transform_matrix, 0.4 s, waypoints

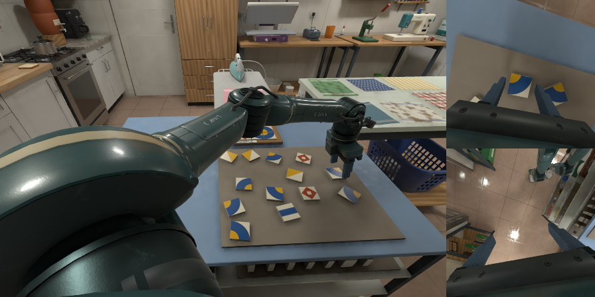R 299 -376 1241, 0 0 -100, 0 100 0, 110. L 666 251 954, 22 -12 -97, -49 -87 0, 60. Base. Head 55 38. Camera 79 71 1406, 45 65 -61, 82 -57 0
right matrix: -1.000 -0.001 0.000 0.299 -0.001 1.000 -0.001 -0.376 0.000 -0.001 -1.000 1.241; gripper: 0.110
left matrix: 0.844 -0.490 0.217 0.666 -0.474 -0.872 -0.123 0.251 0.249 0.001 -0.968 0.954; gripper: 0.060
base: 0.000 0.000 0.000
head: 0.959 0.662

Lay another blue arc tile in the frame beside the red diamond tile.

right matrix: -1.000 -0.001 0.000 0.300 -0.001 1.000 0.000 -0.375 0.000 0.000 -1.000 1.241
left matrix: 0.842 -0.498 0.209 0.665 -0.483 -0.867 -0.119 0.251 0.241 0.000 -0.971 0.939
head: 0.958 0.662
